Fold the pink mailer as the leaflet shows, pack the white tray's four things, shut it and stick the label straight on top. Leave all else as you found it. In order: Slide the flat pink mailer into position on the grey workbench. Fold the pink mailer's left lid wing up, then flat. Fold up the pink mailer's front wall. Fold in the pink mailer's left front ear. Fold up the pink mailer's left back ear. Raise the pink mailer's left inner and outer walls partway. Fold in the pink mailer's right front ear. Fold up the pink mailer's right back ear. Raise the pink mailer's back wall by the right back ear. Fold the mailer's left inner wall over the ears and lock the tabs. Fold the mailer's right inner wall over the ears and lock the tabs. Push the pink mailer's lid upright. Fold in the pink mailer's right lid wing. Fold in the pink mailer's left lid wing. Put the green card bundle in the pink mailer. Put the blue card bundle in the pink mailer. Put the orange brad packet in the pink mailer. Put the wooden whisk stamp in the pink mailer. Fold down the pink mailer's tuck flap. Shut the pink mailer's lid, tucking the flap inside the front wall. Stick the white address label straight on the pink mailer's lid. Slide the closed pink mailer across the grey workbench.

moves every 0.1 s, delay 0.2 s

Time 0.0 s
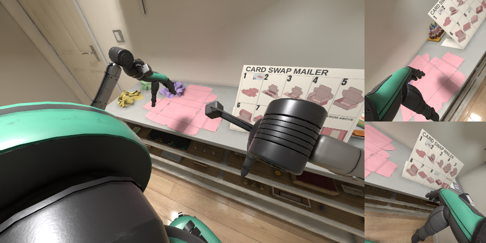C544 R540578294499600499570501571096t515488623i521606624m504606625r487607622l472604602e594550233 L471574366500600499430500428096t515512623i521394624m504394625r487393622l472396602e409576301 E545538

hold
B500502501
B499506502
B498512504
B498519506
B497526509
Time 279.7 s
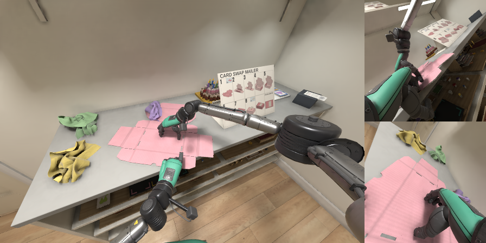C541 R485619356499600501403499524078t515501625i521594626m504593625r488594622l473595607e573555300 L499626320515581557479559422030t516484607i516422607m506456573r490460566l479461560e419604221 E494533

L501491503
L500487503498500501500m501500500
Rm501500501 L500486504496500501500m500500499
L499486506494500501500
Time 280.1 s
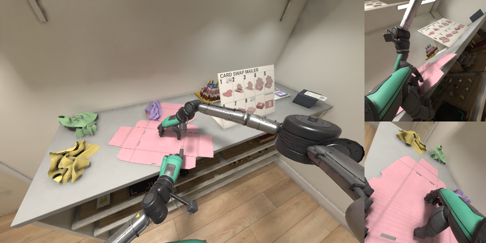C541 R485619356500600501403500524078t515501625i521594626m504593625r488594622l473595607e573555300 L499623322515581557479559422030t516484607i516422607m506456575r490460566l479461560e419604223 E494533

Rt501499499i499499499 L498487507494500502500
L498491505
hold
Rt501500500i500501500 L500499501499500500500
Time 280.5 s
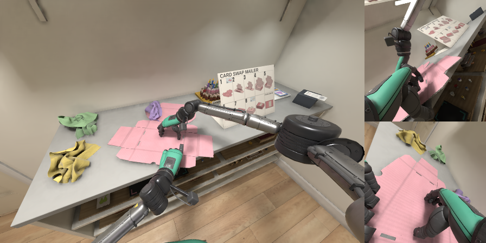C541 R485619356500600501403499525078t515500624i521593625m504593625r488594622l473595607e573555300 L499618324513585550478552418031t517485607i516422607m506456574r490460566l479461560e419603228 E494533

hold
Rm500501500 Lt499498499
Rt501500501 L499498501
L498494505497500501500e497497511
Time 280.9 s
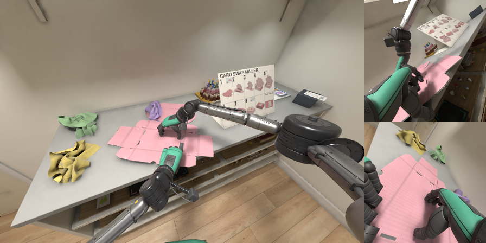C541 R485618356500600501403499525078t515500624i521594625m504593625r488594622l473595607e573555300 L499618324513586550478551417031t517485607i516422607m506456574r490460566l479461560e419603229 E494533

L496490509494500501500t498498499
L494489512493500502500
L492490514493500502500
L487490515
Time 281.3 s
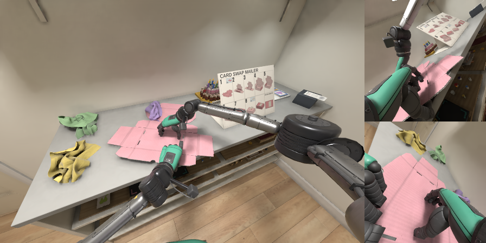C541 R485618356500600501403500525078t514501624i521594625m504594625r488594622l473595607e573554301 L498616326512588545477547415030t517484607i516422607m506456574r490460566l479461560e418602234 E494533

Rm500499500 L482492515
Ri501499501 L478494513499499500500
Rt505495500i501498501 L476496511499498500500
Rt506494500 L474497509500497500500t497497498
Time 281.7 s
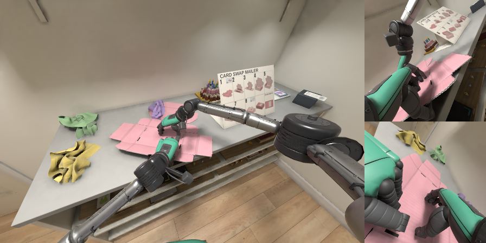C541 R484617357500600501403500525075t512504625i520595625m504594625r488594622l473595607e572554301 L492614331511590541477543413031t517485608i516422607m506456574r490460566l479461560e415600238 E494533

Rt506493500 L473497508500497500500
Rt507492499i502496500 L472496507500497501500
Rt508491499 L472496506500497501500t497497497e482490498
Rt507492499 L472497506500497500500
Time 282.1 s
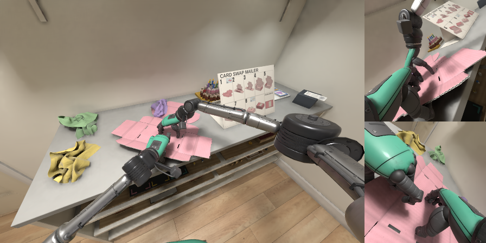C541 R484617357500600501403499525075t513504625i520595625m504593625r488594622l473595607e573554300 L482613334510591541480542412030t517484608i516422607m506456574r490460566l479461560e409598236 E494533

Rt506494499i501495501 L472497506500497500500
L472496506499497500500t497499498
Ri501494501 L472496506499497500500
L472494506500497500500
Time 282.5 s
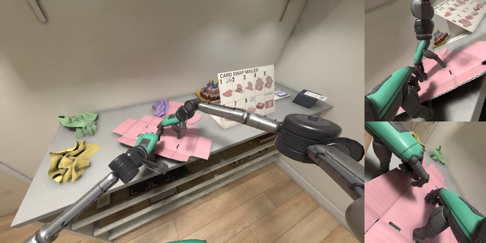C541 R484617357499600501403499525081t517498624i521596625m504593625r488594622l473595607e573554300 L471613335507590542484543411028t516483606i516422607m506456574r490460566l479461560e403594233 E494533

Rt502499500i502493501 L473493507500497500500
Rt500501501 L477491511t500501499
Rt497502501 L481490516499498500500
Rt495502501i501493501 L489491522
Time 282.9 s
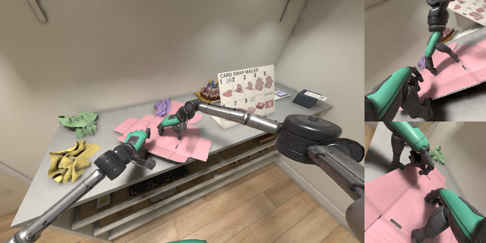C541 R484618356498600501403498525083t521496624i521595625m504594625r488594622l473595607e573555300 L460611338506591542488543410028t515483606i516422607m506456574r490460566l479461560e398590232 E494533

Rt495501500 L497495525
Rt494499499i501494501 L502501526
L503507525
L503512523
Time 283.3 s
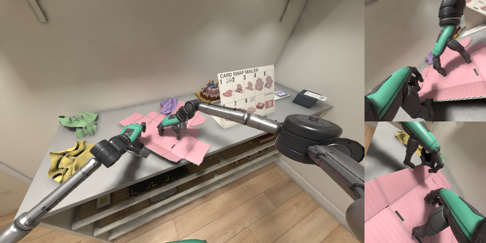C541 R485618356499600501403498525077t517501625i521592626m504593625r488594622l473595607e573555300 L457609346506591542489542410030t515484607i516422607m506456574r490460566l479461560e400590239 E494533

Rt499500500i501498500 L503514518
Ri501500500 L502509510t502500498
Rt501501500i501501500 Lt502501500
Ri501502500 L500501500
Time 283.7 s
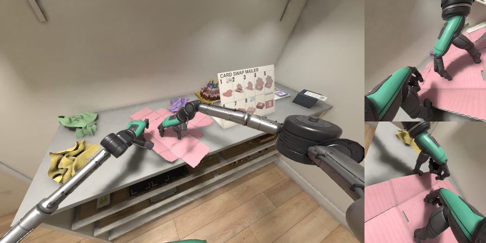C541 R485619356499600501403499525077t513499624i521589626m504593625r488594622l473595607e573555300 L458614355506591541489542410028t514483606i516422607m506456574r490460566l479461560e404591243 E494533

Ri501503500
Rt501501501
Ri500504500 Lt500501500
R500498499t502501501i500503499 L494497497e492495498
R500490499i499501499m500501500 L484493493
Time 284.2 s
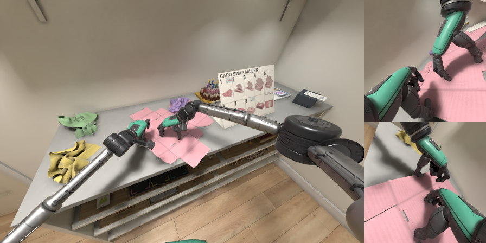C541 R485619356499600501403499525078t513500624i522591626m504593625r488594622l473595607e573555300 L458614355506591542489542410029t516483607i516422607m506456574r490460566l479461560e404591243 E494533

R500484501500503500500 L478491493499504501500
R500483505500508500500i499500500 L478494497496511502500
R501489508500513500500t500500499 L482498503494516503500
R501494511500516501500 L486501507493518503500
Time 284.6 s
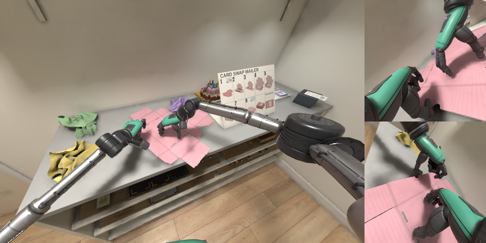C541 R485615356500600501404500528078t515501625i521593625m504594625r488594622l473595607e574552300 L451612353506591540485541410030t516484607i516422607m506456574r490460566l479461560e395585241 E494533

R501497512500517501500 L489503509493519502500
R502498512500517500500e499491502 L490502509493519502500
R501498511500518500500 L491503508493519503500
R501498511500518500500 L491504508494519503500
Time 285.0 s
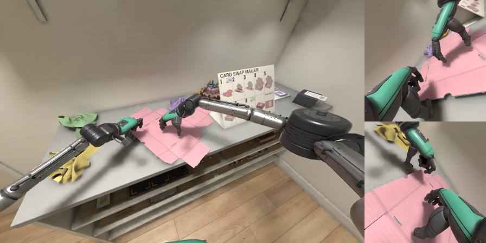C541 R486612361499600501413499549078t515501624i521593625m504594625r488594622l473595607e574550301 L446613355511595529461531414030t516484607i516422607m506456574r490460566l479461560e389573247 E494533

R501499510500517500500 L493507508494517502500
R502498511501517500500 L495511506495513501500
R502498509501514500500 L497515503497509501500
L498518501
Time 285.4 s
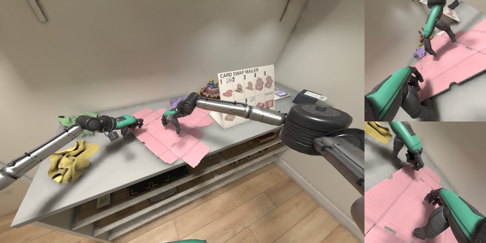C541 R486612365500600500427499569078t515501624i521593625m504594625r488594622l473595607e573548302 L443615358513598518439522424030t516484607i516422607m506456574r490460566l479461560e391570255 E494533

R500500501500502500500 L500514500
L500507500
hold
hold
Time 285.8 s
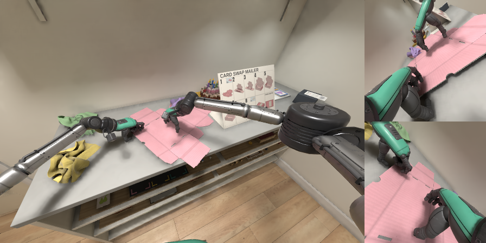C541 R486611367500600501435499576078t515501624i521593625m504594625r488594622l473595607e572548302 L442621359514598515435521427030t516484607i516422607m506456574r490460566l479461560e393572256 E494533

hold
L500500499
hold
R500500498
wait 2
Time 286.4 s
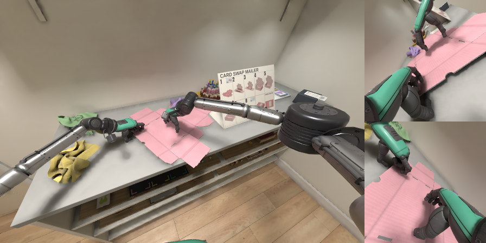C541 R486612367500600501435499576078t515501624i521593625m504594625r488594622l473595607e572548302 L442622359514598515435521427030t516484607i516422607m506456574r490460566l479461560e393572255 E494533

hold
R502509500499500500500
R503518501
R503520500499500499500
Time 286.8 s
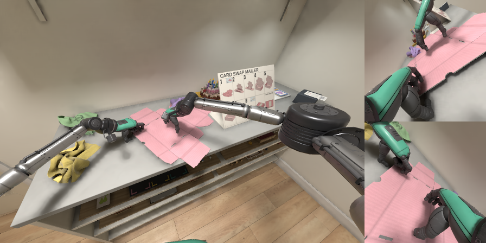C541 R487613367500600501435499576078t515501624i521593625m504594625r488594622l473595607e572548302 L442622359514598515435521427030t516484607i516422607m506456574r490460566l479461560e393572255 E494533

R501516500
R500513500e496503500
R500512500e497502500
R501512499m500501501
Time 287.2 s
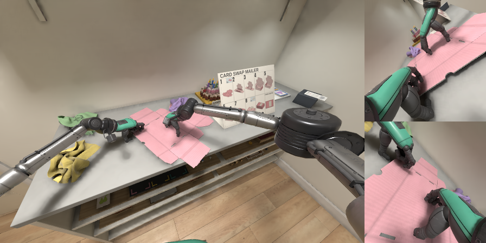C541 R487619367500600500434500576078t515500624i521593625m504592625r488594622l473595607e571551302 L442622359513598515435521427030t516484607i516422607m506456574r490460566l479461560e393572256 E494533

hold
R502512499t500500501
Rt500501501m501502501
R502513499 L501500502
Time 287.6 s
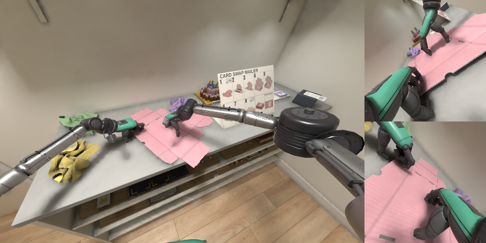C541 R487619368500600501435500576078t515499624i521593625m504592625r488594622l473595607e570551302 L442622359513598516435521427030t516484607i516422607m506456574r490460566l479461560e393573256 E494533

R502514499m501503501 L503501505
R502515499 L506503508
Rm500504501 L508503510
L508501511500499500500
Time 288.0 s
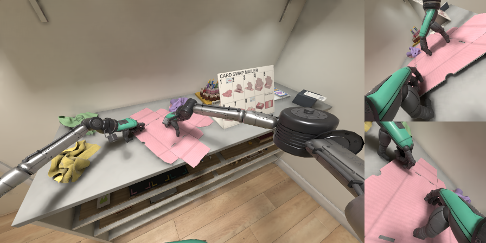C541 R487619368500600500435500576078t515499624i521593625m504591625r488594622l473595607e570551302 L443622360514598516435521427030t516484607i516422607m506456574r490460566l479461560e394573258 E494533

Rt500502500m500505501 L507500510501499499500
Rm501506502 L506499509502500498500
Rt500503501 L505495507504500496500
Rt500503501 L504491506506500495500
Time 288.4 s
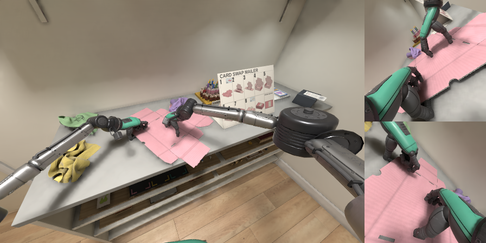C541 R487619368500600501435500576078t515499624i521593625m504591625r488594622l473595607e570551302 L446622364515597517436522427030t516484607i516422607m506456574r490460566l479461560e397574260 E494533

R502516498m500507502 L502486505507500493500
L503482506508500492500
Rt500503500m500508501 L505481508507500493500t500499500
L508482510506500495500
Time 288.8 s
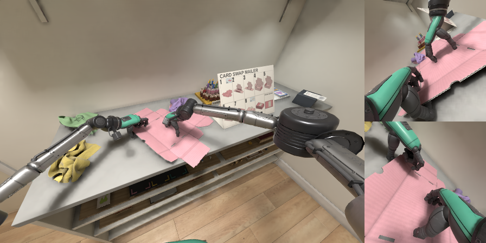C541 R487619368500600501435499576078t515500625i521593625m504591625r488594622l473595607e570551302 L448616366523594527438535430031t516485607i516422607m506456574r490460566l479461560e396575258 E494533

L510485513
R502516499t500504500m501509501 L511488514501500499500t500498498
L508493511
Rm501509501
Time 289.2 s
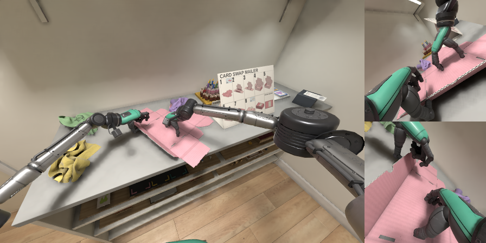C541 R487619368500600501435499576078t515500624i521593625m504592625r488594622l473595607e570551303 L451610370528591532440542432031t516485608i516422607m506456574r490460566l479461560e398576260 E494533

Rt500504501 Lt500498498
Rm501510501
L502500504t499498498
L507499509
L514497515
